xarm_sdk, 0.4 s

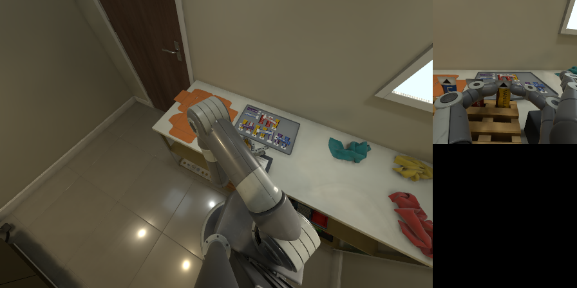R 474 201 943, 98 -21 -1, -21 -98 1, 23, tips 0 -26 158, 30 113 166, 0 20 160, -30 115 165. Base. Camera 1 184 1658, 45 21 -87, 41 -91 0
arm.set_servo_cartesian([474.5, 201.1, 942.5, 150.6, -89.4, 17.4])
arm.set_gripper_position(127)
arm.move_thumb(0.0, -26.4, 158.0)
arm.move_index(30.3, 112.9, 165.8)
arm.move_middle(0.0, 19.7, 160.1)
arm.move_ring(-30.3, 114.8, 165.4)
base.move(0.0, 0.0, 0.0)

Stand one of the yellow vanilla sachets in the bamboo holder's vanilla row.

arm.set_servo_cartesian([471.2, 204.6, 961.6, 184.8, -89.1, -16.7])
arm.set_gripper_position(168)
arm.move_thumb(0.0, -30.4, 158.1)
arm.move_middle(0.0, 24.2, 160.4)
arm.move_ring(-30.3, 115.8, 165.4)
base.move(-0.1, 0.0, 0.0)
